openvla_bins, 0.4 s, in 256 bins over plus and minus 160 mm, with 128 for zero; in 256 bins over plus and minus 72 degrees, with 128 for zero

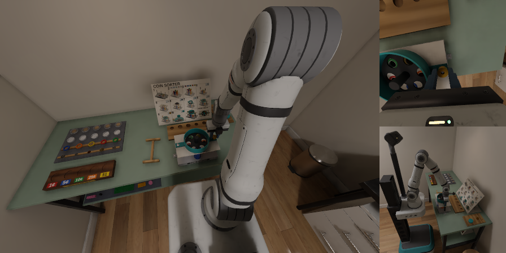R 143 56 734, -1 63 77, 99 -9 8, 27. Base. Camera 748, 0 -64 -77

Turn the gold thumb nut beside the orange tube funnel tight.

128 128 128 128 129 128 97 128 128 128
